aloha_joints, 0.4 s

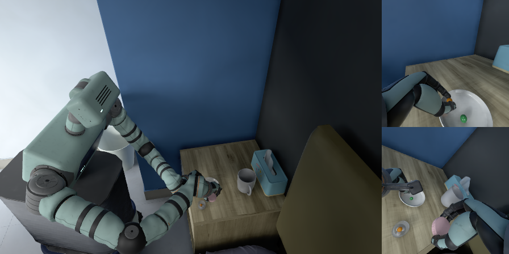R joints 100 39 -75 81 82 -54 35, 672 25 614, 0 0 -100, 65 76 0, 35, tips 12 15 105, 20 62 105, 5 63 106. L joints 51 13 -34 86 93 139 -80, 618 179 512, 68 17 -71, 24 -97 0, 2, tips 13 -28 105, 13 -49 106, 5 -37 60. Torso joints 25. Base. Camera 719 -598 1546, -15 74 -65, 98 17 -3
[0.897, 0.234, -0.592, 1.502, 1.617, 2.425, -1.402, 0.03, 0.013, -0.028, 0.105, 0.013, -0.049, 0.106, 0.005, -0.037, 0.060, 1.744, 0.682, -1.303, 1.414, 1.425, -0.945, 0.604, 0.43, 0.012, 0.015, 0.105, 0.020, 0.062, 0.105, 0.005, 0.063, 0.106, 0.025, 0.000, 0.000, 0.000]

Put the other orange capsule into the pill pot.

[0.950, 0.133, -0.706, 1.458, 1.426, 2.521, -1.378, 0.00, 0.013, -0.032, 0.104, 0.013, -0.046, 0.105, 0.005, -0.037, 0.060, 1.744, 0.682, -1.303, 1.413, 1.425, -0.944, 0.603, 0.25, 0.013, 0.027, 0.103, 0.020, 0.057, 0.105, 0.005, 0.058, 0.105, 0.025, 0.000, 0.000, 0.000]
